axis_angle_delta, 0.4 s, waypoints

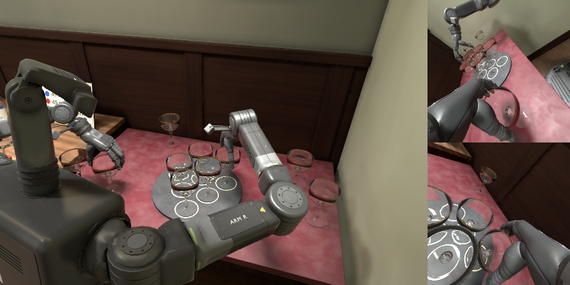R 628 -123 148, 0 0 -100, 76 65 0, 96, tips 15 -18 121, 21 111 122, 3 110 124, -13 109 120, -28 106 101. L 379 245 132, 1 0 -100, -35 94 0, 96, tips 15 10 123, 21 -101 125, 4 -101 125, -13 -96 121, -28 -97 106. Base. Camera -135 -477 742, 74 40 -54, 48 -88 1

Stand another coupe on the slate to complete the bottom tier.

right position: 0.9 -1.7 3.2; rotation: 0.01 0.01 -1.00 2.5; thumb: 0.1 -0.1 -0.1; index: 0.0 0.2 -0.2; middle: 0.0 0.3 -0.1; ring: 0.0 0.4 -0.2; little: 0.0 0.4 -0.3
left position: 0.1 0.0 0.5; rotation: -0.65 0.67 -0.37 0.1; gripper: 7.7; thumb: 0.1 -1.4 0.3; index: -0.1 1.0 0.1; middle: 0.0 0.6 0.0; ring: 0.0 0.5 0.0; little: 0.0 0.4 0.2
base: 0.0 0.0 0.0
